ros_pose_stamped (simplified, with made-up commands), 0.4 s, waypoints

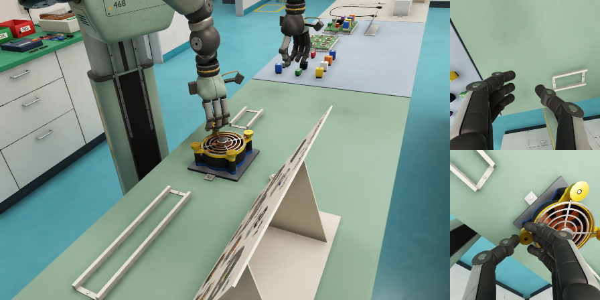R 404 35 83, 2 -1 -100, 96 -27 2, 19, tips 0 -18 144, 23 8 144, 0 19 148, -23 10 145. L 370 395 162, -1 -2 -100, 10 -99 2, 34, tips 0 27 145, 23 -25 147, 0 -25 147, -23 -25 146. Base. Camera 1149 -475 573, -68 49 -54, 62 78 -8
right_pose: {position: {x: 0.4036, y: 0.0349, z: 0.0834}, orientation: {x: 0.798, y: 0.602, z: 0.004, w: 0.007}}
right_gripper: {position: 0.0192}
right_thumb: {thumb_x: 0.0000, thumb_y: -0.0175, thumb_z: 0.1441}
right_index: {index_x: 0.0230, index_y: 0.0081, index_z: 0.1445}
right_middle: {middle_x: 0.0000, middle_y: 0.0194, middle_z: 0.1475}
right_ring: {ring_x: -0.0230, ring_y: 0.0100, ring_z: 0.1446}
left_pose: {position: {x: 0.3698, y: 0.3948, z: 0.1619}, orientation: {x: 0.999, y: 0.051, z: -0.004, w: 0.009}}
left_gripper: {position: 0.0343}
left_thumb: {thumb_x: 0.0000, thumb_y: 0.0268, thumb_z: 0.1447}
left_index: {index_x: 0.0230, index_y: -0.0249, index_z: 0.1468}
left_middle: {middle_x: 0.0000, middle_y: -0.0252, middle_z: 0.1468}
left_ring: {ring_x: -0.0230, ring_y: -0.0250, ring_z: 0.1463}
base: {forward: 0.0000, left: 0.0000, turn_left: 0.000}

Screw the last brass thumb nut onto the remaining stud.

right_pose: {position: {x: 0.4054, y: 0.0358, z: 0.0821}, orientation: {x: 0.983, y: 0.184, z: 0.002, w: 0.017}}
right_gripper: {position: 0.0045}
right_thumb: {thumb_x: 0.0000, thumb_y: -0.0102, thumb_z: 0.1415}
right_index: {index_x: 0.0230, index_y: 0.0104, index_z: 0.1446}
right_middle: {middle_x: 0.0000, middle_y: 0.0099, middle_z: 0.1444}
right_ring: {ring_x: -0.0230, ring_y: 0.0123, ring_z: 0.1447}
left_pose: {position: {x: 0.3700, y: 0.3948, z: 0.1619}, orientation: {x: 0.999, y: 0.051, z: -0.004, w: 0.008}}
left_gripper: {position: 0.0338}
left_thumb: {thumb_x: 0.0000, thumb_y: 0.0264, thumb_z: 0.1446}
left_index: {index_x: 0.0230, index_y: -0.0243, index_z: 0.1460}
left_middle: {middle_x: 0.0000, middle_y: -0.0250, middle_z: 0.1468}
left_ring: {ring_x: -0.0230, ring_y: -0.0253, ring_z: 0.1463}
base: {forward: -0.0002, left: 0.0000, turn_left: 0.000}
